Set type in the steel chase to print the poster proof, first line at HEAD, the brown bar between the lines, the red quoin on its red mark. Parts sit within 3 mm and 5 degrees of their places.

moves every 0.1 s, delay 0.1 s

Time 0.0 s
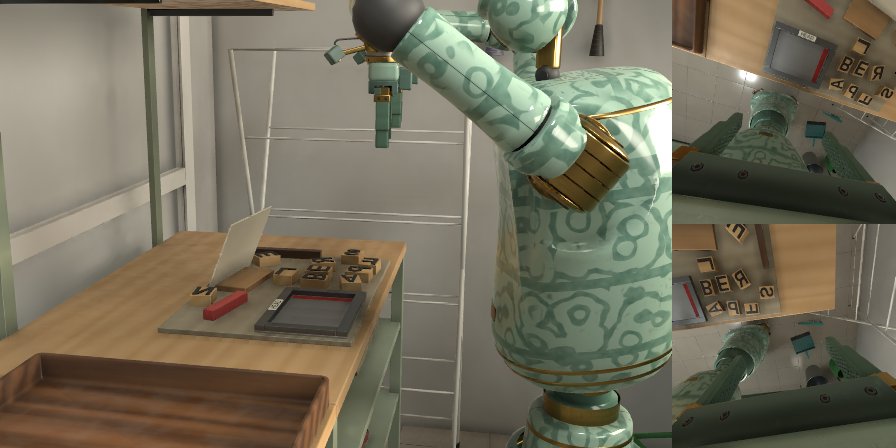C513 R534543689501600500510500600110e606495694 L522539584501600500510500599110e517489512

hold
B500500506
B500500521
R500499499 L500500499 B500500538
B500500547
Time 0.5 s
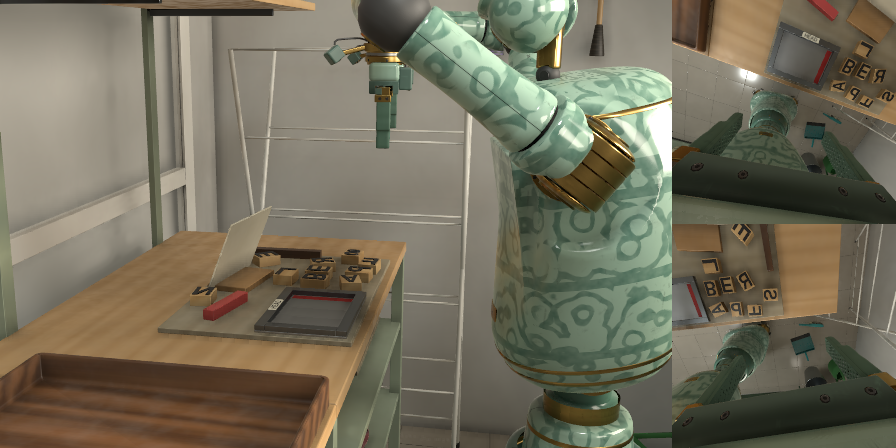C513 R529543687500600500506500600110e603495694 L521539581501600500506500600110e518489510

B500500544
B500500531
hold
hold
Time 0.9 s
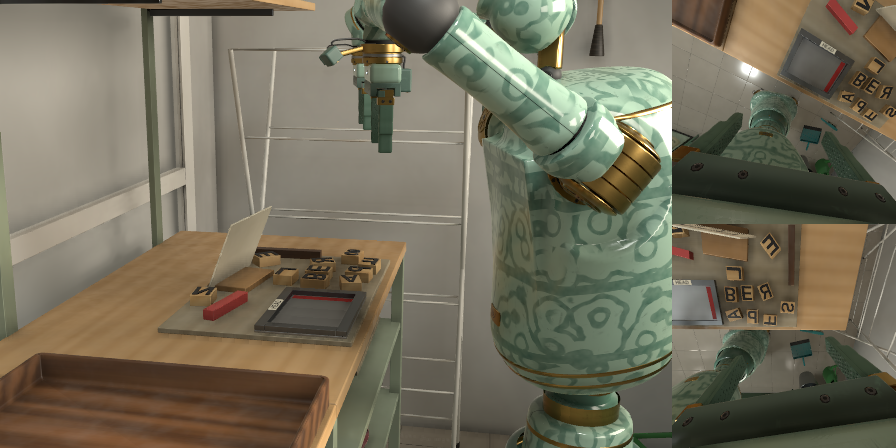C513 R516543677501600500495500600110e587495693 L520539571501600500495500600110e526489499

hold
hold
hold
R495501499500501500500
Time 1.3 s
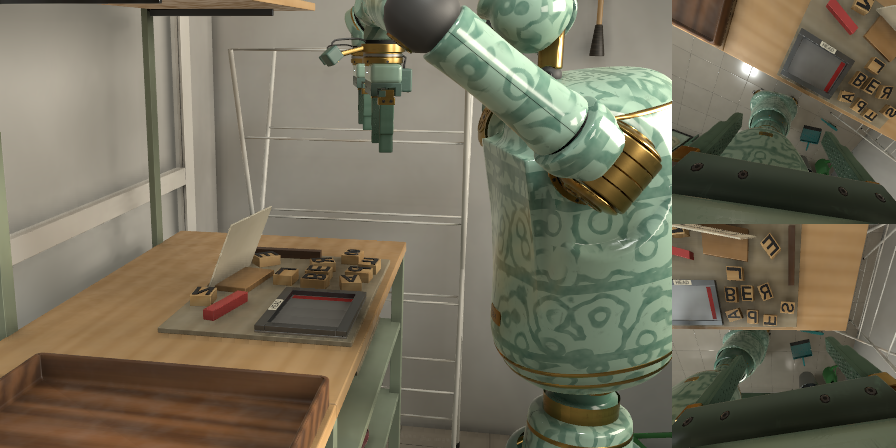C513 R516543677501600500495500600110e587495693 L520539572501600500495500600110e526489499

R487503498500502500500
R474507497500504500500
R463510495500507500500
R455512494500510501500
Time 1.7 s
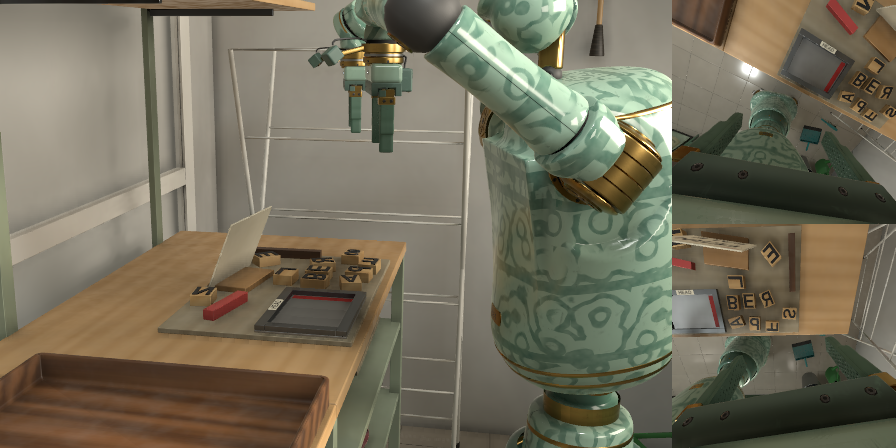C513 R509545676501600500500500600110e581494692 L520539572501600500495500600110e526489499

R452513494500512501500
R451513493500514501500
R450513493501515502500e454496481
R450512493501515502500e454507484
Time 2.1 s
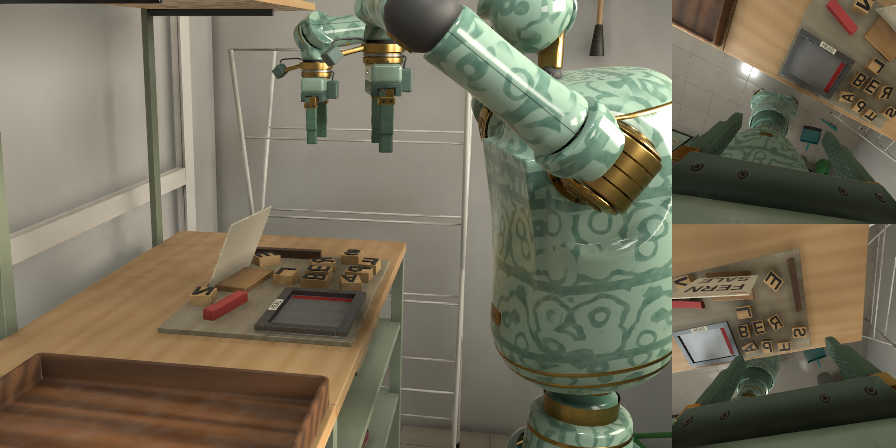C513 R489551674502600500518500598110e562490686 L520539572501600500495500600110e526489499

R451513493500514502500e454516487
R450513493500514502500e454521486
R450513493500513502500e454524483
R454512493500511501500e457526480
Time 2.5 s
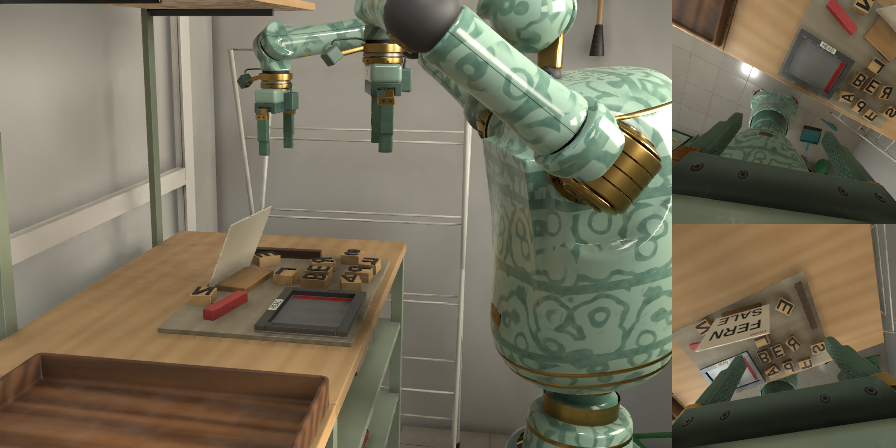C513 R467557671501600500538499592110e542495679 L520539572501600500495500600110e526489499

R458511494500509501500e461527478
R469508495500506501500e473521481
R481505497500503501500e483516488
R492501498
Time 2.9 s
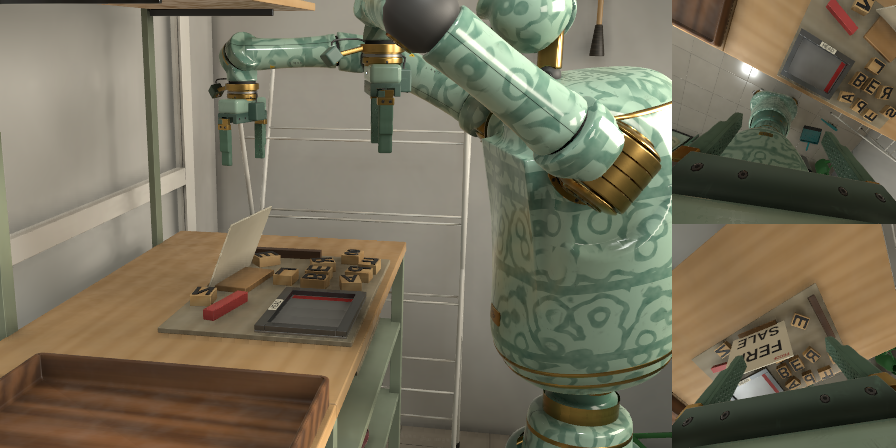C513 R452561669501600500549500587110e525505670 L520539572501600500495500600110e526489499

R498500500
hold
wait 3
R501498500
hold
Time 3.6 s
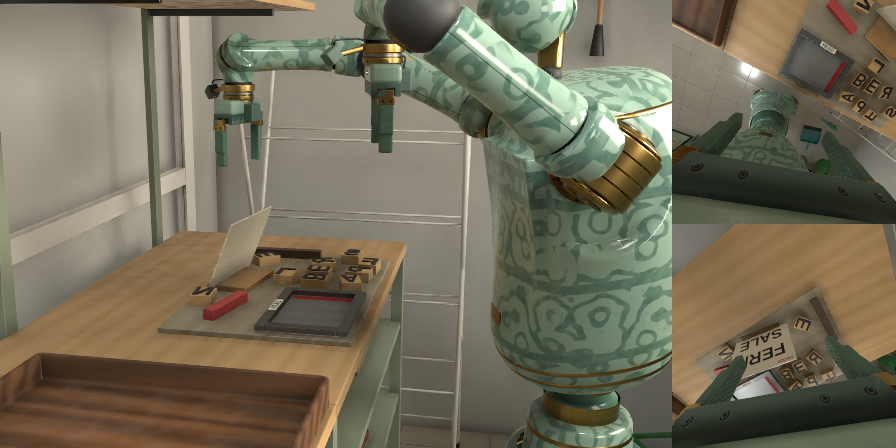C513 R451562669500600500549500587110e523507668 L520539572501600500495500600110e526489499

hold
hold
R502499501
R505497505501500500500
R510494514503500500500
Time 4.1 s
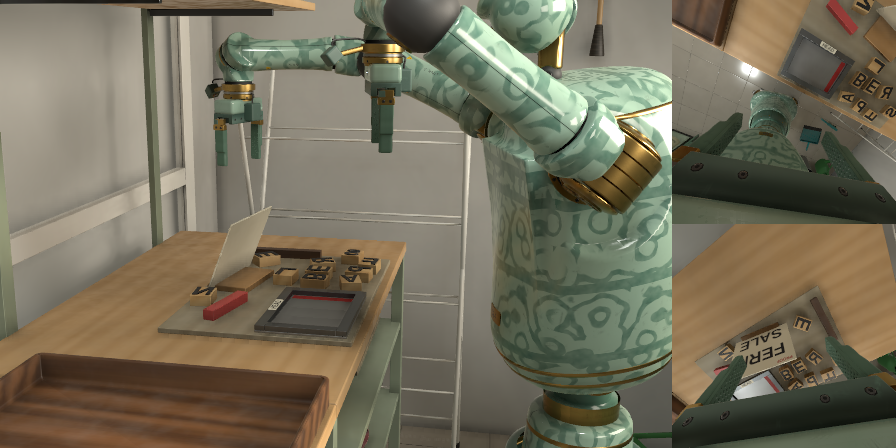C513 R451561669500600500549500587110e523507669 L520539572501600500495500600110e526489499

R518492525504499499500
R526490534505499498500
R535491540505498497500e529489523
R542493543505497497500e535489526
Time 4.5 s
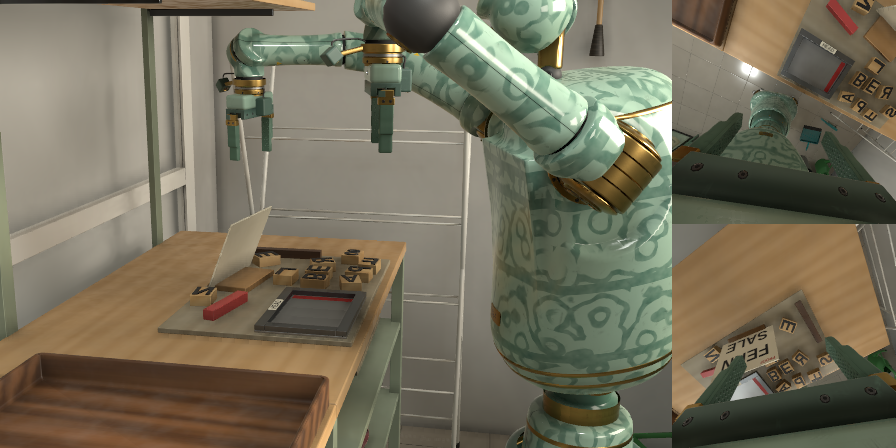C513 R458558678501600505548495588110e530505675 L520539572501600500495500600110e526489499

R549498543505497495500e540495529
R555506540503496494500e543502531
R558515534501493493500e546509531
R558524524499490493500e546518530
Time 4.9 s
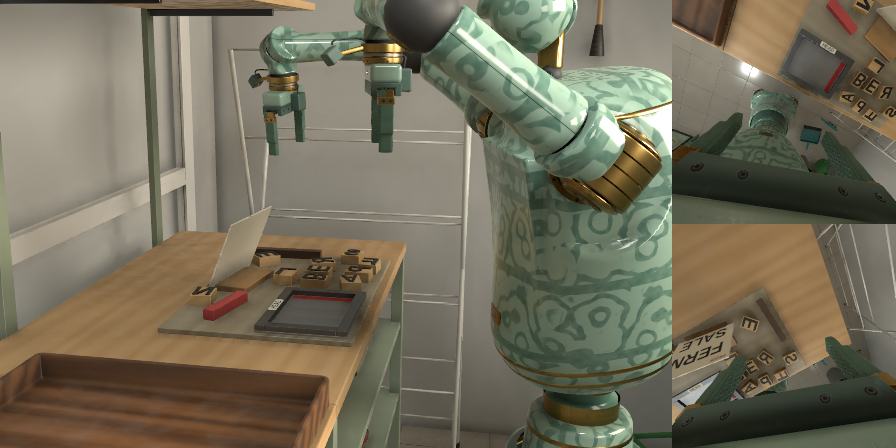C513 R477558696506599512543486589110e547502687 L520539572501600500495500600110e526489499

R554532510497488493500e542523526
R548538496495484493500e537532523
R538540482494481495500e530539519
R528540470493478497500e522541514
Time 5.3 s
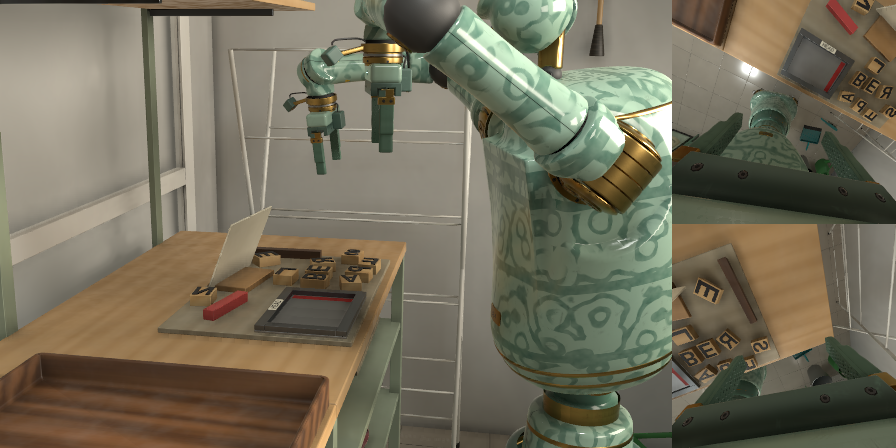C513 R500570701513599510524487596110e565513699 L520539572501600500495500600110e526489499

R520536460493476499500e513542509
R513530454493475501500e505542505
R507524450494475503500e499540503
R503517452495477504500e495535499 Le500501501
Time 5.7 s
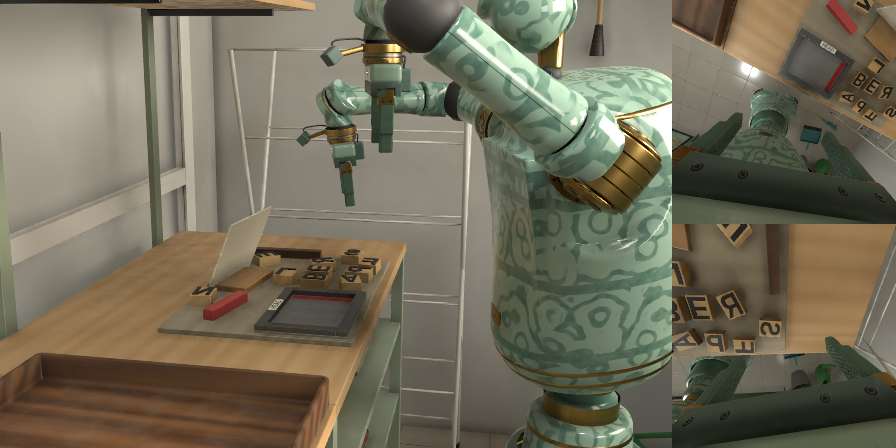C513 R509585686511599505490496599110e572531704 L520539572501600500495500600110e526489499

R500512456496479504500e492531498
R497505462497482505500e490522497
R500503470497486504500e493518497
R500501479498490503500e495512498
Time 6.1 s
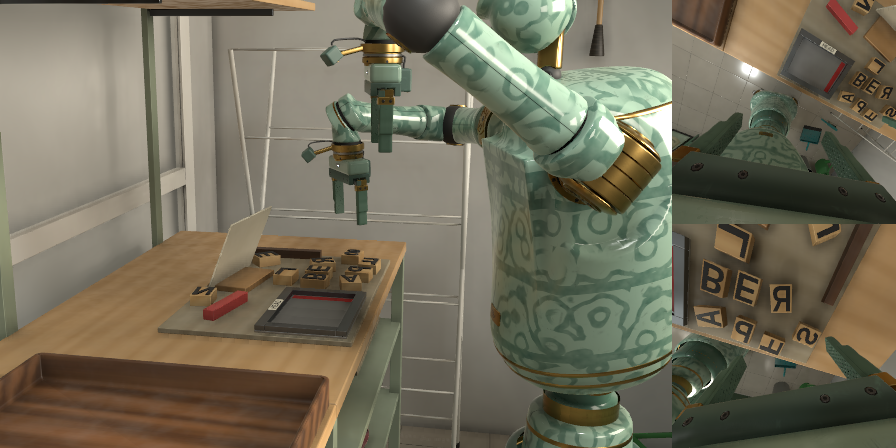C513 R509591667503600502460500592110e569544703 L520539572501600500495500600110e526489499

R500500489499495502500
R499500496
hold
hold
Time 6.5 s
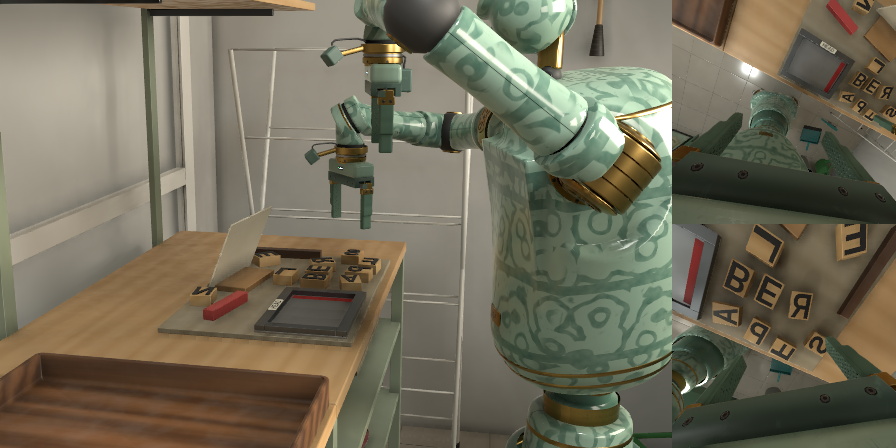C513 R509591661500600500451500587110e567547702 L520539572501600500495500600110e526489499

R500500495500498499496 L501502494
R497501489500494499483 L502505487
R491503479500489500500 L503509475
R487504471501485499484 L504513465
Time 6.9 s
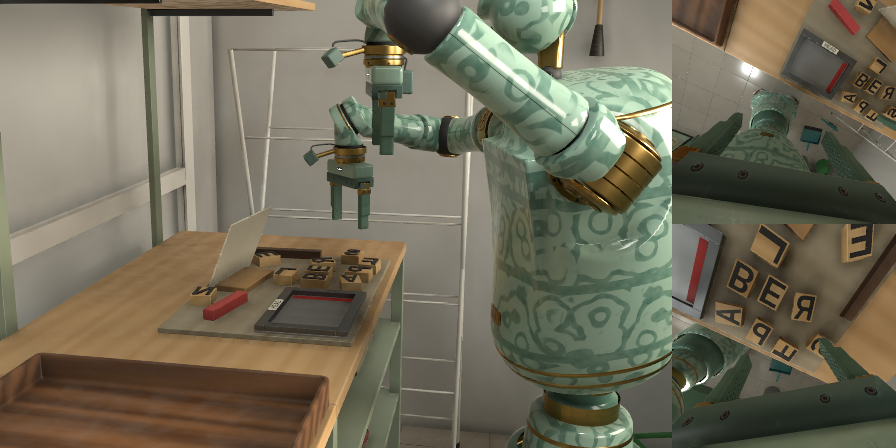C513 R508591659501600500448500585093e565551701 L520540569501600500495500600110e526490497

R482504464501482499500 L505516456
R479504461501480499483e458511478 L505518452
R477505460501480499500e458503477 L506518450
R476505461501480499488e459501475 L507518450
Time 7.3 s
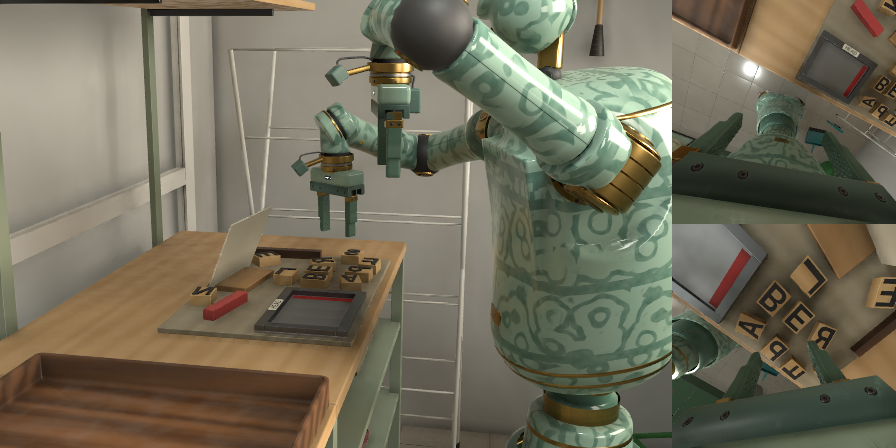C513 R501594645502600501428501570060e549559693 L522547552500600500495500600110e528494479

R474506462501481500500e460501472 L507519450
R471505463501481500500e463502469 L506518451
R469504464502482499500e464500466 L505517455
R467503465502483499500e466496464 L505515460
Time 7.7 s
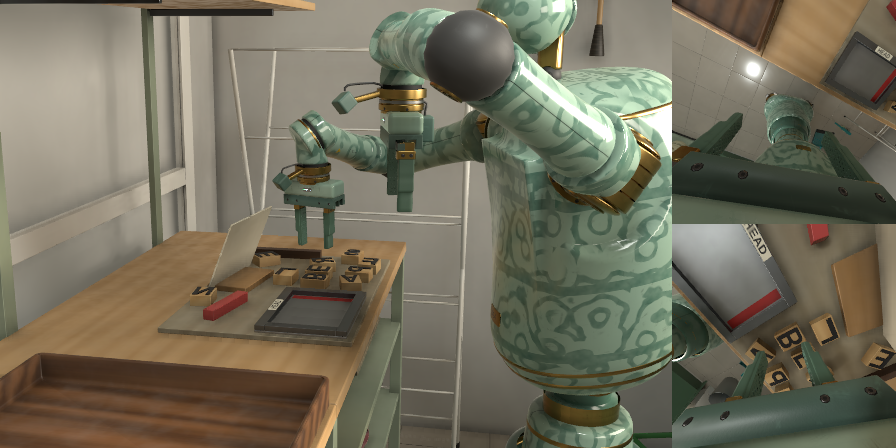C513 R490596628503600504411501546048e532559681 L524555531500600500495500600110e536501459

R465502468502484500500e470496463 L504510471
R462502471502484500500e473500461 L503505482
R458505476501486500500e476500459 L501502492
R454508481501489500500 L500501498
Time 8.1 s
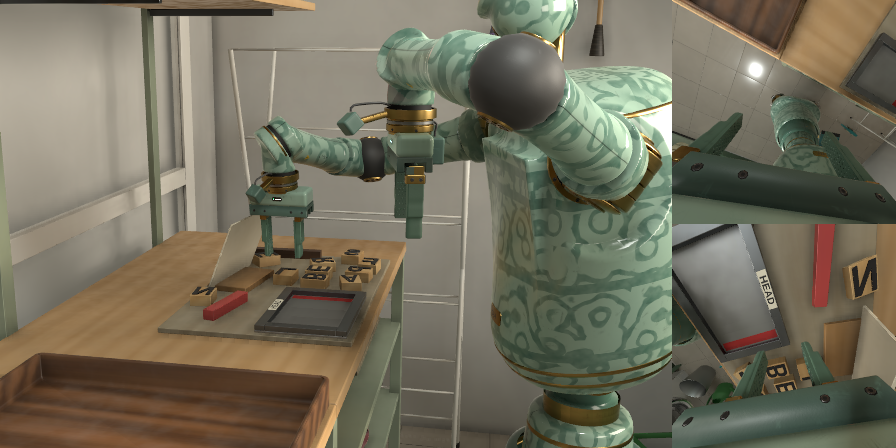C513 R473597613503600509402501520048e515558660 L526560517500600500495500600110e545507447

R450511489501493501500
R450516497501496501500
R454518503
R460517507
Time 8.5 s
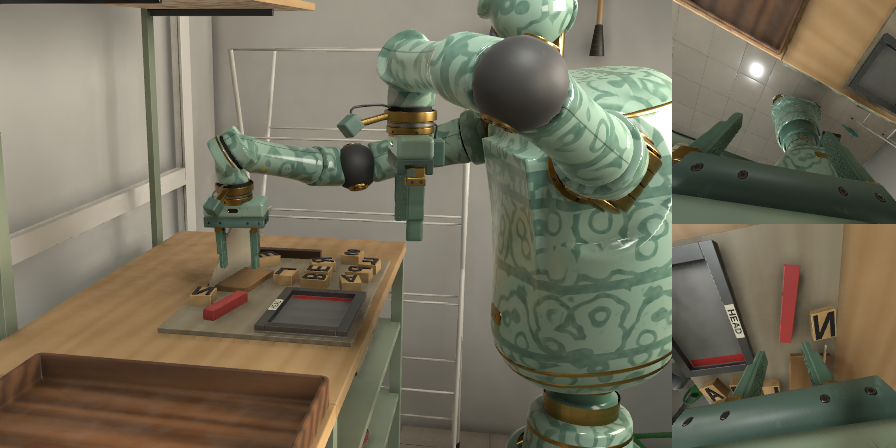C513 R452603608503599511401502510048e509559640 L525560517500600500495500600110e545507447

R471512508500500502500
R482508507501499502500
R491505504
hold
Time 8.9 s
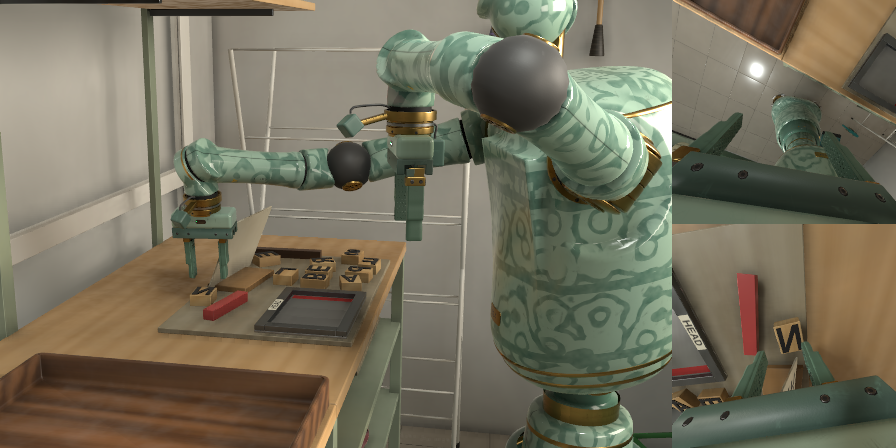C513 R441607610502599512400501510048e507555631 L525560517500600500495500600110e545507447

hold
hold
hold
hold
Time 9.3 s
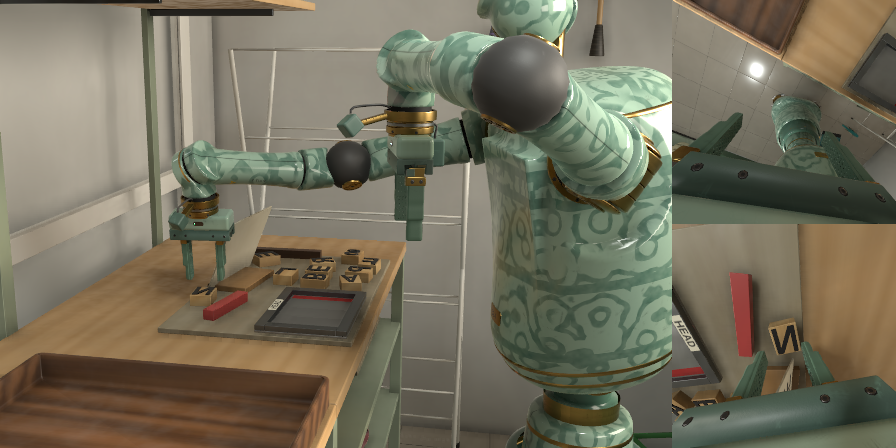C513 R440607611502599512400500509048e507555631 L525560517500600500495500600110e545507447

R500500501
hold
R500500500
hold
hold
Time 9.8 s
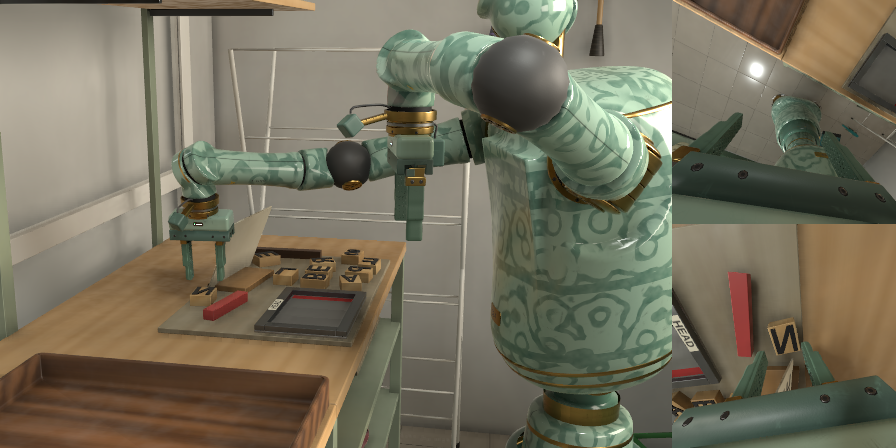C513 R440608611501599512400500510048e507555631 L525560517500600500495500600110e545507447

R500502500498500500500
R499504499495500500500
R499507498493500501500
R498508497491500501500
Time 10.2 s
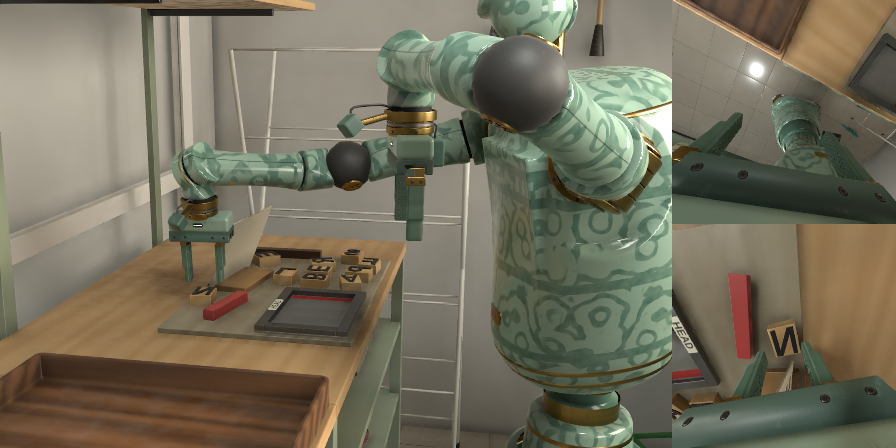C513 R440609611502600509400501510048e507555631 L525560517500600500495500600110e545507447

R499509497493500501500
R500509498
R500508499
R500506500
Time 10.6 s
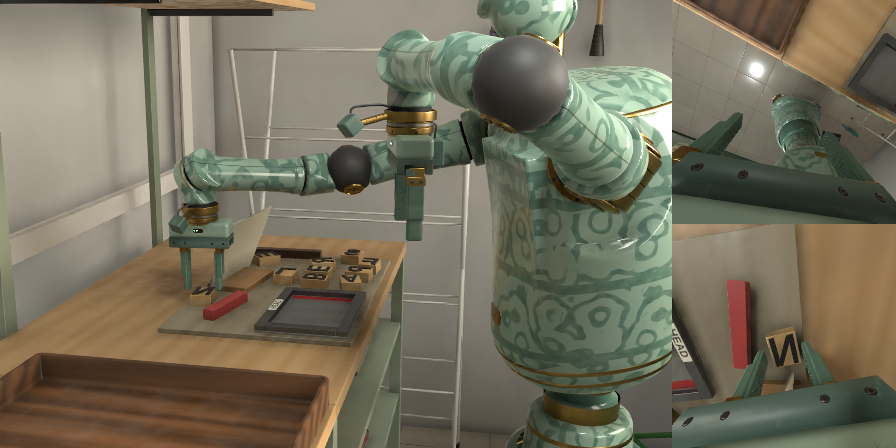C513 R439613610500600500400500510048e508558632 L525560517500600500495500600110e545507447

hold
R501501500499500500486
hold
R500500500500500500500
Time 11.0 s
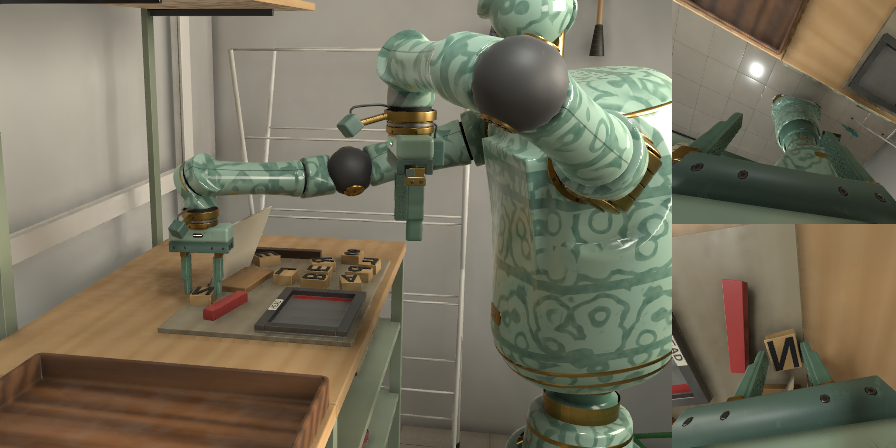C513 R439614610500600500400500510039e508558632 L525560517500600500495500600110e545507447

hold
R500499500500500500492
R501493500
R501486500
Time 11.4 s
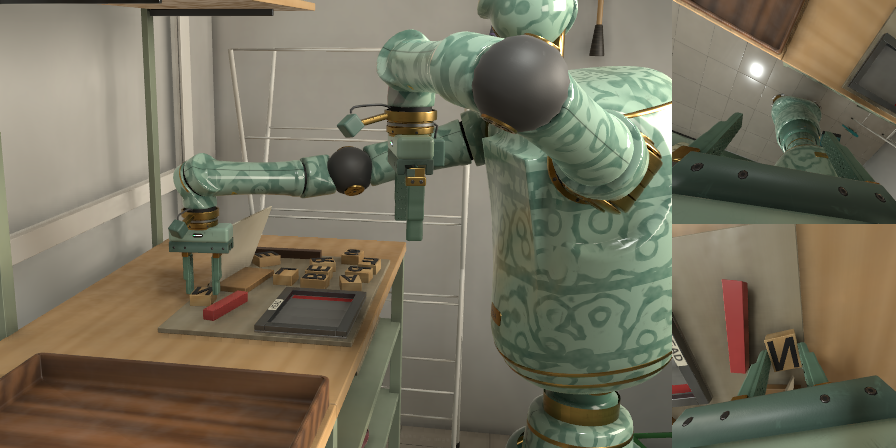C513 R439614610500600500400500510039e508558632 L525560517500600500495500600110e545507447

R504479497500503500500 L501499500
R509476494500508500500
R517481487500516500500
R524489481500523500500
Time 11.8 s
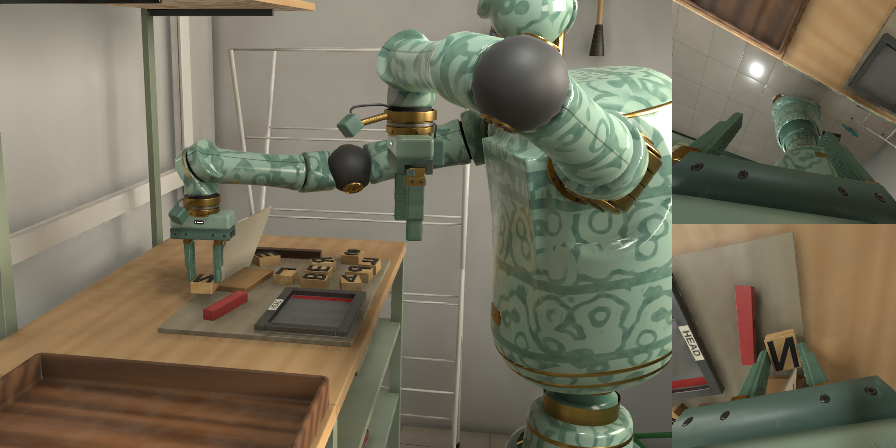C513 R441607608500600500401500515039e508558635 L525560517500600500495500600110e545507447

R527494479500528499500
R527496480500531499500
R526497480500532499500
R525498481500533499500
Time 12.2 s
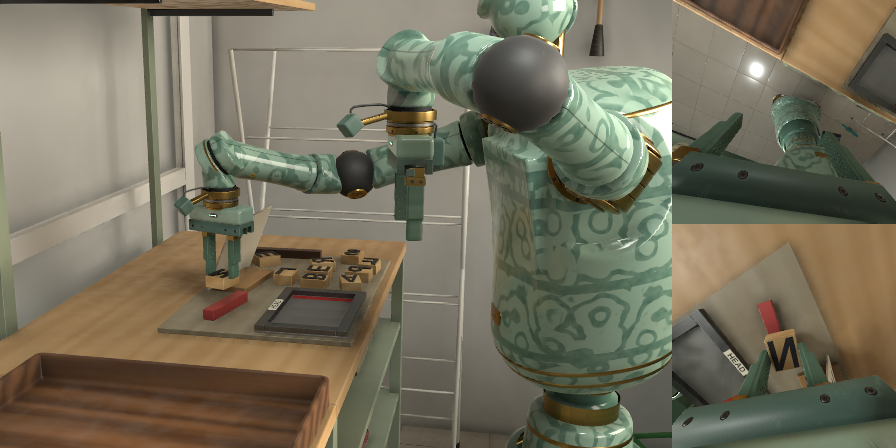C513 R451603600499600500414499551039e510561641 L525560517500600500495500600110e545507447

R525498481499533500500
R525499481499533500500e501500506
R525500481500533499500e500499503
R525500480500534499500
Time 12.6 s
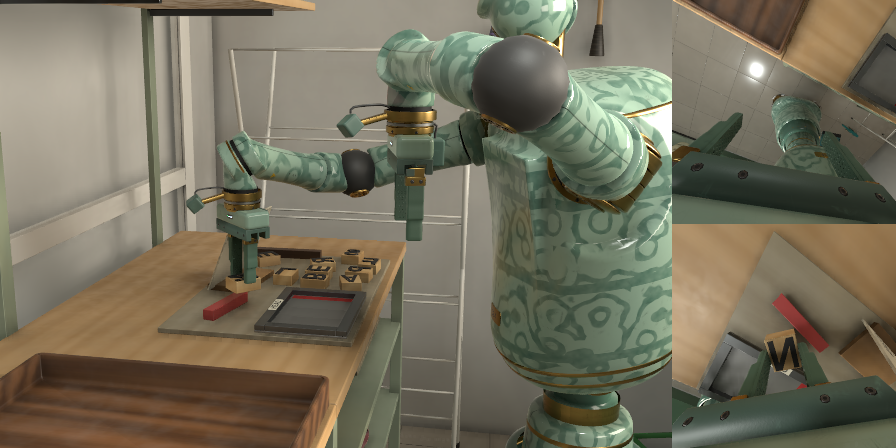C513 R461602593499600500447500585039e511561644 L525560517500600500495500600110e545507447

R525501480500533500500
R526501480500531500500
R526503480499528500500
R524505481499524500500
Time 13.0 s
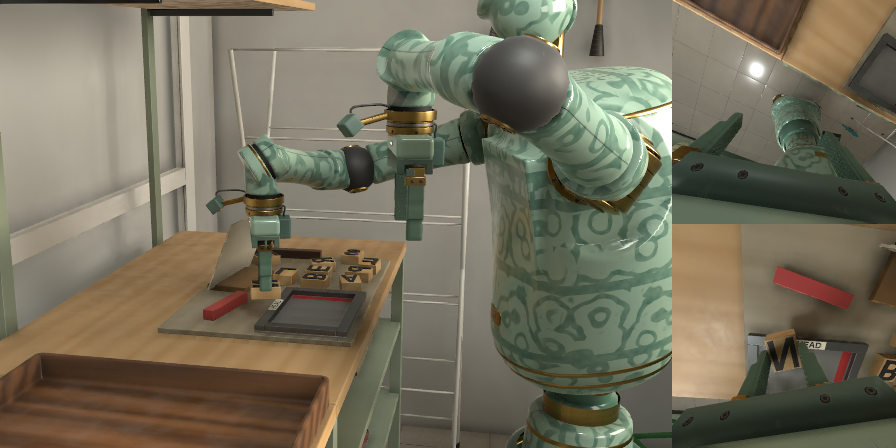C513 R472603584500600500493500600039e510559645 L525560517500600500495500600110e545507447

R518507487500516500500
R511507492500509500500
hold
R501501499
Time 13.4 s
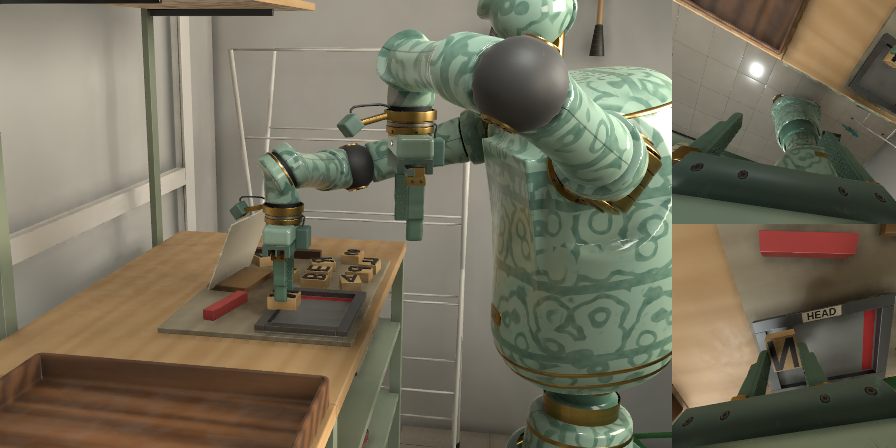C513 R480605578500600500518500598039e510558644 L525560517500600500495500600110e545507447

hold
hold
R502502501500501500500
R503506501e503508500
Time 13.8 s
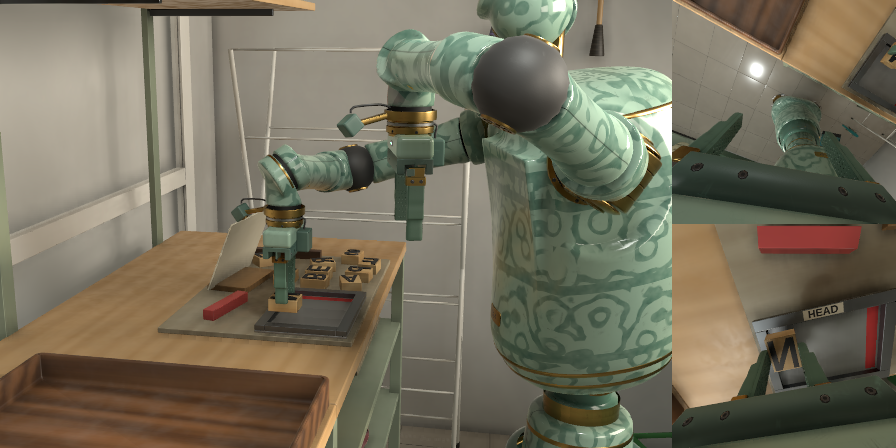C513 R480606578500600500519500598039e510559644 L525560517500600500495500600110e545507447

R503509500500500500500
R501510500
R500510500
R500509499
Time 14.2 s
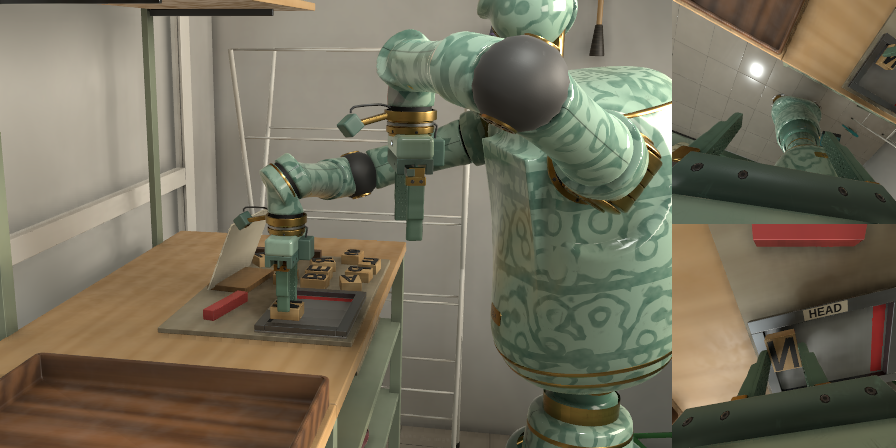C513 R481610578500600500519500598039e511563644 L525560517500600500495500600110e545507447

R500507498
R498505498
R498502498
R499501499
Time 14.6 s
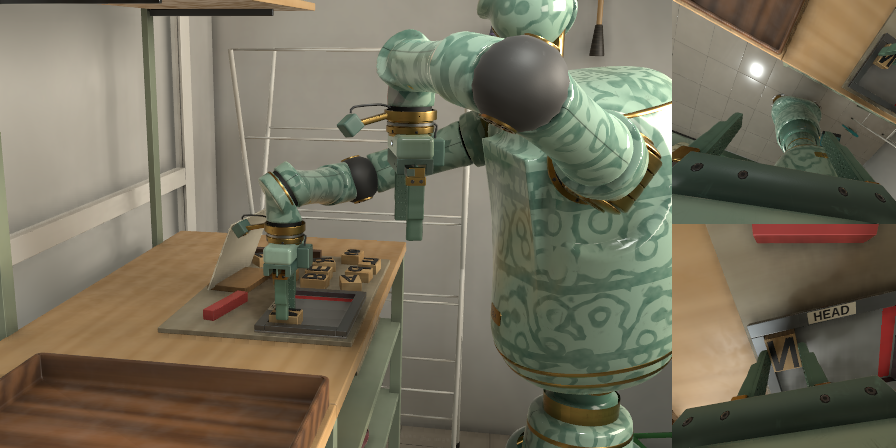C513 R480613577500600500519500598039e512564643 L525560517500600500495500600110e545507447

hold
hold
R500500500
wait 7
R500500500500500500510
R500500500500500500507
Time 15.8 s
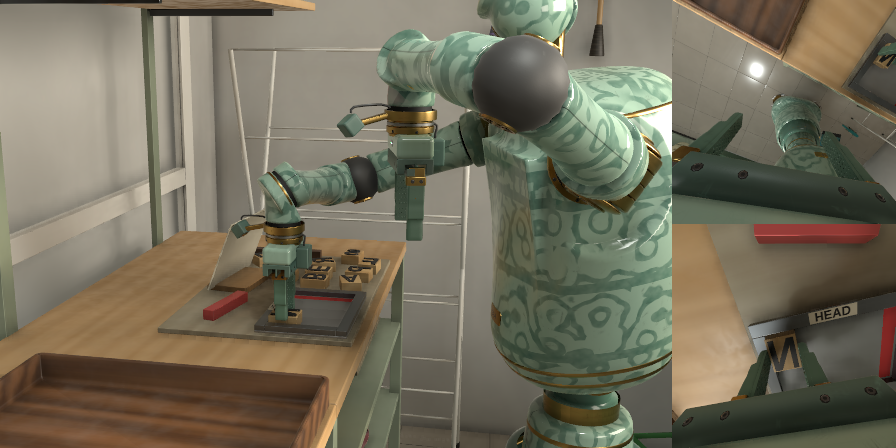C513 R480613577500600500519500598039e511564642 L525560517500600500495500600110e545507447

hold
R501499500
R501498500
R500493500
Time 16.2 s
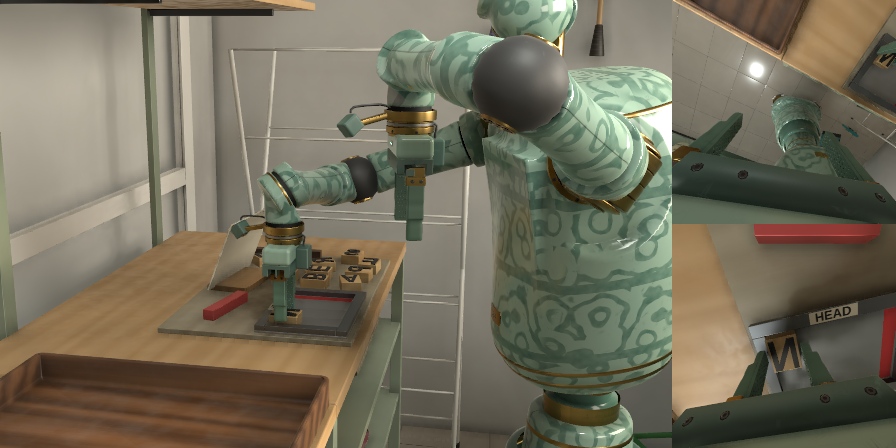C513 R480613577500600500519500598046e511564642 L525560517500600500495500600110e545507447

R501487504500498500500
R504485517500492500500
R506487531500486500500
R507491540500480500500
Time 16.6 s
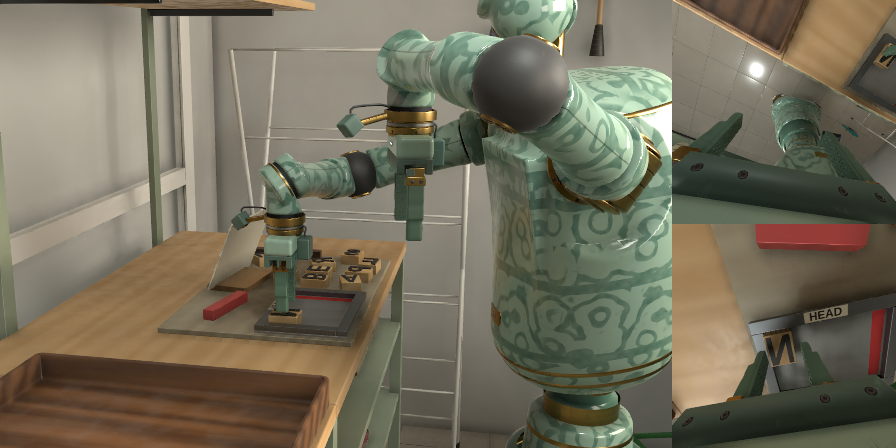C513 R481608580500600500514500599046e511562645 L525560517500600500495500600110e545507447

R508494543500477499513e516503536
R508496542500474499500e518505534
R508496541500473499500e519504532
R508497540501472499500e519504530
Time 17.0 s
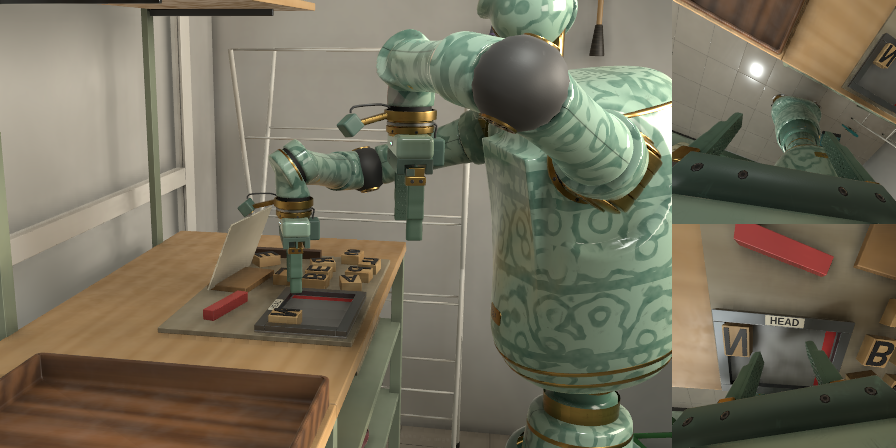C513 R483605597500600499482501598059e517562661 L525560517500600500495500600110e545507447

R508498539501471499500
R507499538500471499500
R507498538500471499500
R507499538500471500500
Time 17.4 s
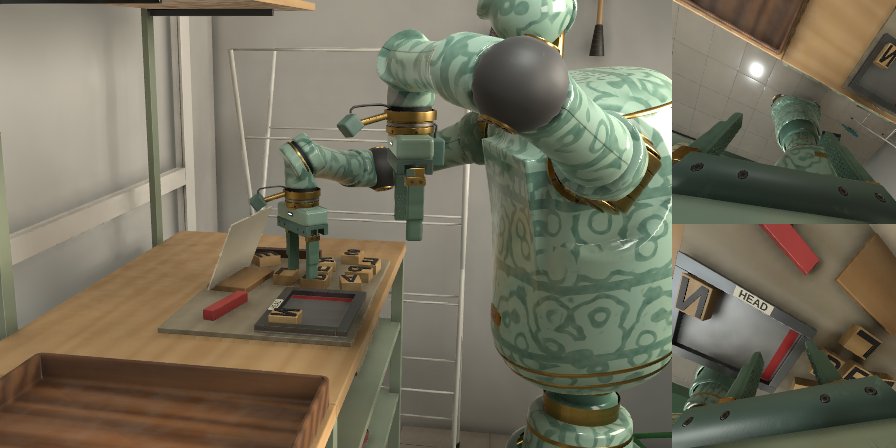C513 R486604614500600500443501582059e526564673 L525560517500600500495500600110e545507447

R507499537500471500500
R507499538500471500500e525503520
R507499538500471500500e525503518
R508500539500471500500e526501518
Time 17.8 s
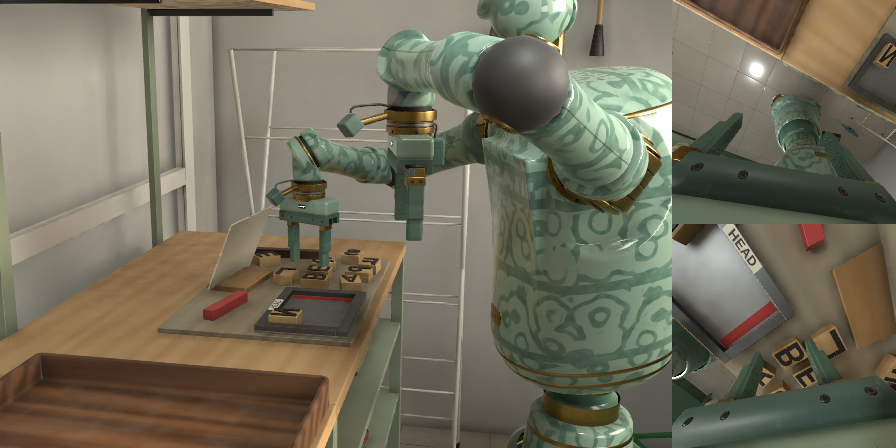C513 R489604630500600499414500551059e537564683 L525560517500600500495500600110e545507447

R508500540501472500500e526499517
R508501541501473500500
R507502541500475500500
R507503541500478500500
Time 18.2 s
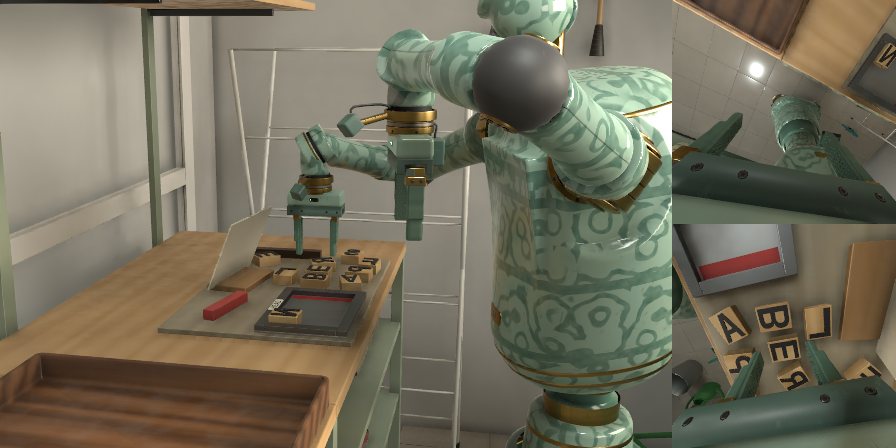C513 R492604648500600500401500512059e548564691 L525560517500600500495500600110e545507447

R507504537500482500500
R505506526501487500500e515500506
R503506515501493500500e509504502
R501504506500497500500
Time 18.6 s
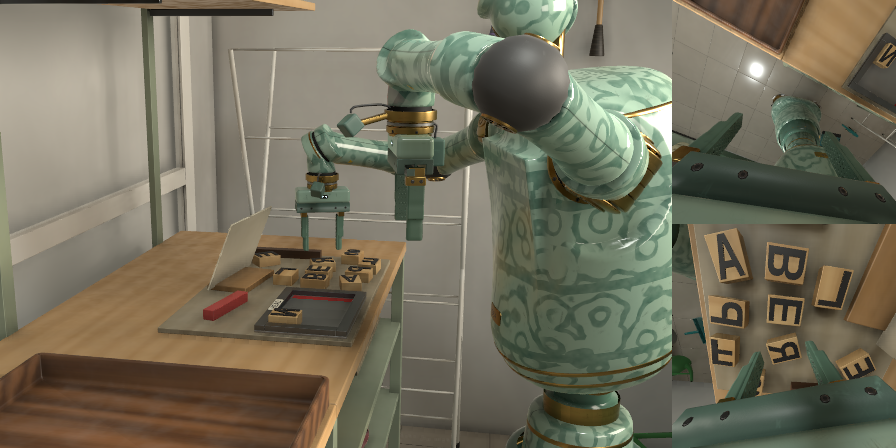C513 R494606663500600500401500485059e558562696 L526560517500600500495500600110e545507447

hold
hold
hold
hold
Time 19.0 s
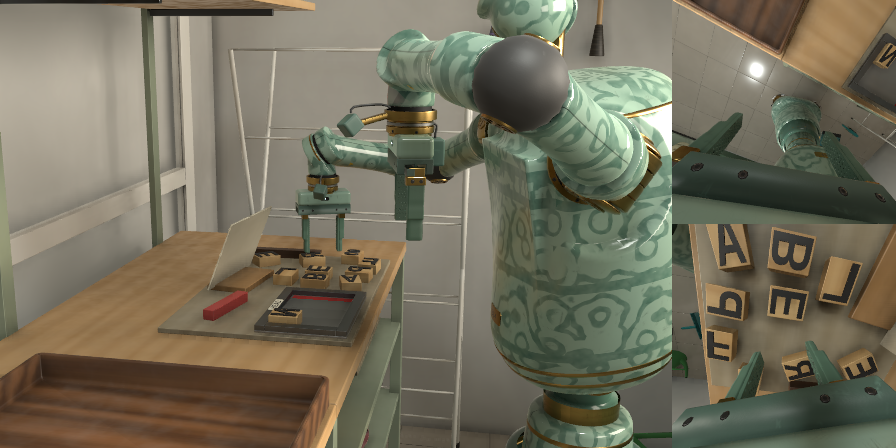C513 R494607664500600500402500483059e559563696 L525560517500600500495500600110e545507447

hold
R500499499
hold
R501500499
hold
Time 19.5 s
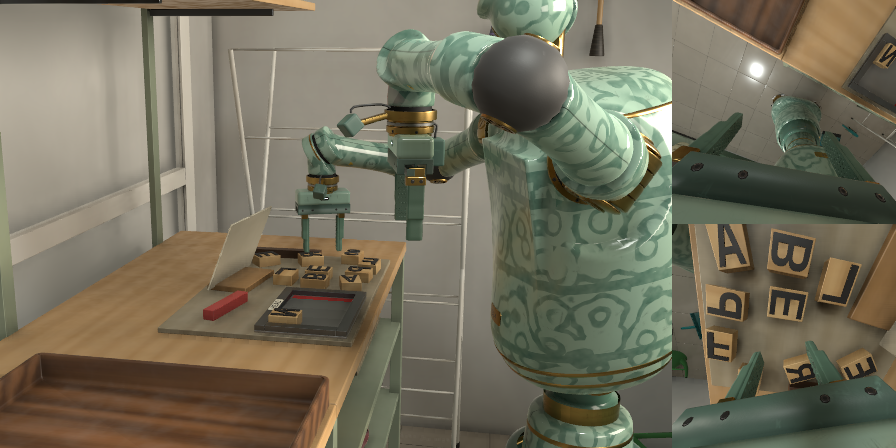C513 R494607664500600500402500483059e559563696 L525560517500600500495500600110e545507447

hold
R498499505500499500500
R495499511500498500500
R490499519500497500500
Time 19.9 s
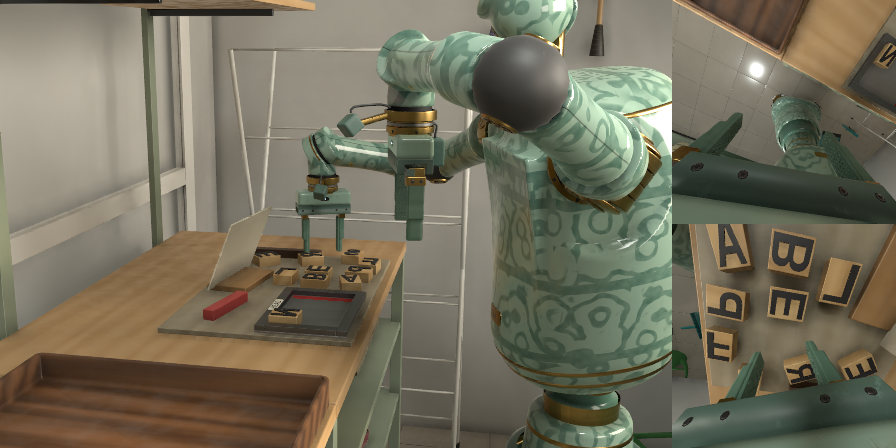C513 R494607665500600500402500482059e559563696 L525560517500600500495500600110e545507447

R487501526500496500500
R487505525500496500500
R491510519501496500500
R495512511
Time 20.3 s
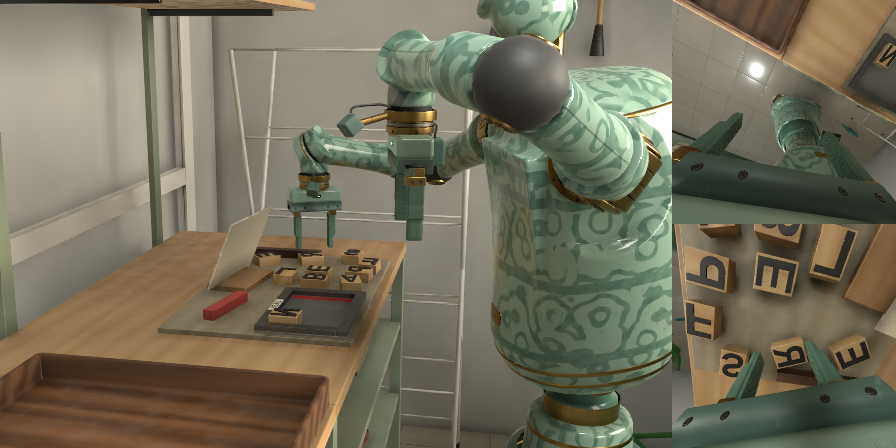C513 R489608674500600499403500477059e558564695 L525560517500600500495500600110e545507447

R499511504
R500509500
R500507499
hold
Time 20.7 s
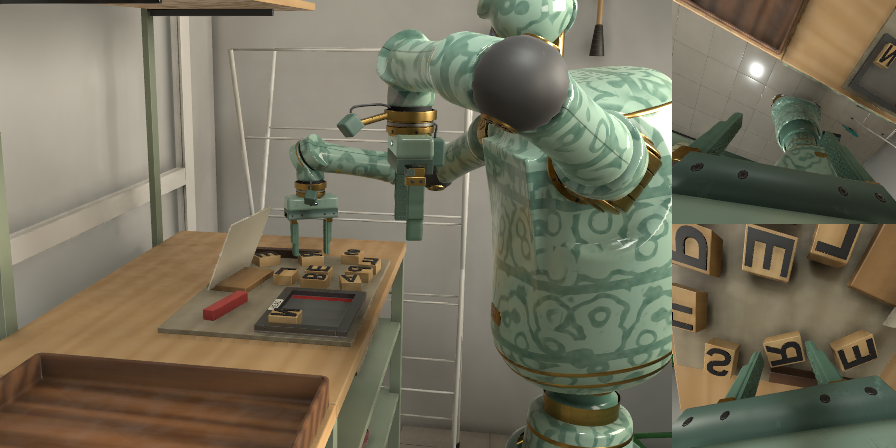C513 R488613677500600500403500475059e557567694 L525560517500600500495500600110e545507447

hold
hold
R501500500500500500485
hold
